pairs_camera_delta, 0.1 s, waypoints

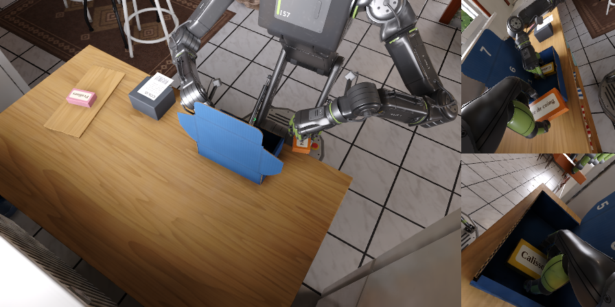R -9 -34 1067, 0 52 85, 87 42 -26, 46, tips 15 5 124, 15 88 126, 6 44 64, -10 41 57, -22 41 51. L 210 -54 920, 0 52 86, 99 15 -9, 28, tips 15 -17 125, 16 -76 125, 7 -45 63, -10 -43 56, -22 -42 51. Base. Camera 918, 0 -52 -85

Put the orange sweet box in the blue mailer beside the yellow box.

R: position x=+0 y=+0 z=+0 rotation rx=+0.2 ry=+0.3 rz=+0.5 grip=+3 thumb thumb_x=+0 thumb_y=-1 thumb_z=+0 index index_x=+0 index_y=+3 index_z=+0 middle middle_x=+0 middle_y=-1 middle_z=+9 ring ring_x=+0 ring_y=-1 ring_z=+5 little little_x=+1 little_y=-2 little_z=+7 | L: position x=+0 y=+0 z=+0 rotation rx=+0.1 ry=-0.4 rz=-0.3 grip=-15 thumb thumb_x=+2 thumb_y=-13 thumb_z=-2 index index_x=+0 index_y=+12 index_z=-2 middle middle_x=+0 middle_y=+0 middle_z=+0 ring ring_x=+0 ring_y=+0 ring_z=+0 little little_x=+1 little_y=+1 little_z=+1 | base forward=+0 left=+0 turn_left=+0.0
